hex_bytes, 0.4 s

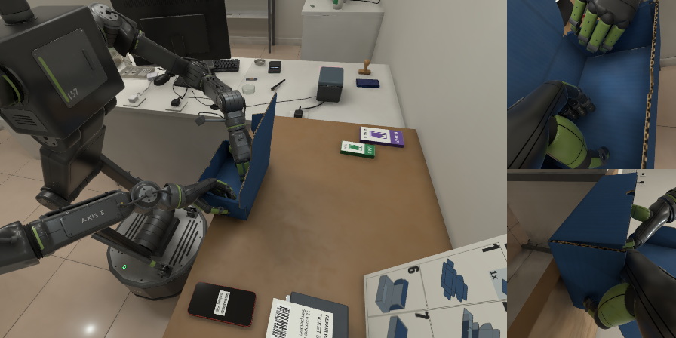R -106 573 404, 73 64 -24, 31 -1 95, 4, tips 13 41 121, 21 59 124, 3 60 124, -12 61 121, -29 60 109. L -75 592 561, -3 100 -1, -34 0 94, 54, tips 15 -12 124, 20 -81 125, 3 -82 124, -13 -83 122, -27 -85 109. Base. Camera 609, -4 72 69, 100 6 0

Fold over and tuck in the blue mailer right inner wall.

7397DE72F800800800EAD7CA6E487B8068A583A7F88638237F984480E7ED82B8057F17FB8098008008006F9800800800800800800800800800800800800800800800800803803
